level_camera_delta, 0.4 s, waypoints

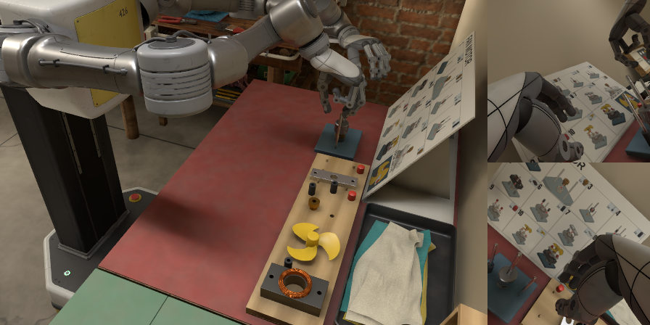R 214 518 837, 0 100 -2, 97 -1 -25, 23, tips 15 31 134, 26 70 135, 7 71 136, -11 43 71. L 342 557 1054, 19 69 -70, -33 72 61, 39, tips 14 -23 134, 25 -79 136, 7 -79 135, -11 -80 132. Base. Camera 677, 0 63 78, 100 -1 0

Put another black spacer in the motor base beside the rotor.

R442577374503532501500t500500500i500501500m500500499r500501499 L500500500t500500500m500500500 B500500500
